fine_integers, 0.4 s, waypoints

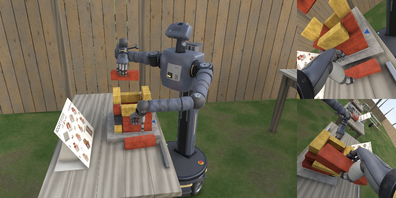R 375 -243 381, 0 -1 -100, 72 69 0, 44, tips 15 17 125, 21 76 126, 4 76 125, -13 76 121, -28 75 109. L 552 79 149, 0 -1 -100, 43 90 -1, 72, tips 15 -3 125, 21 -90 125, 4 -90 125, -13 -90 121, -28 -92 108. Base. Camera 1464 1002 951, -66 -62 -43, -68 73 0
37463,-24323,38090,12355,28819,-80,4411,1549,1691,12453,2066,7606,12576,418,7598,12539,-1270,7603,12124,-2775,7506,10923,55158,7853,14888,-6966,-30614,120,7211,1451,-286,12466,2094,-8994,12545,357,-9001,12541,-1281,-9039,12142,-2768,-9228,10815,0,0,0

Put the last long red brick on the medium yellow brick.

36187,-20496,37143,10641,29547,27,2968,1437,4818,11553,2086,5860,12237,465,6520,12187,-1243,7356,12111,-2744,7416,10923,55522,8162,10690,-8974,-30145,-46,7262,1457,-297,12469,2090,-9013,12543,360,-9021,12543,-1277,-9122,12137,-2766,-9277,10820,6,0,-5
